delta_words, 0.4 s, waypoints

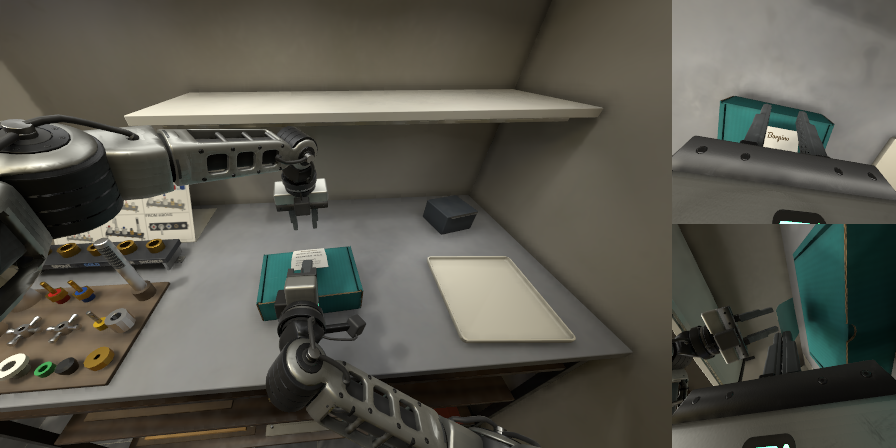R -58 354 307, -6 20 98, 3 98 -20, 0. L -77 345 442, -3 98 20, 99 0 14, 36. Base. Head -8 38. Camera 1292, 0 62 79, 100 0 0

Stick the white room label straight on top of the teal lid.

R left 2 down 1 near 1 tipaway 0 close 1 L right 0 B500500500
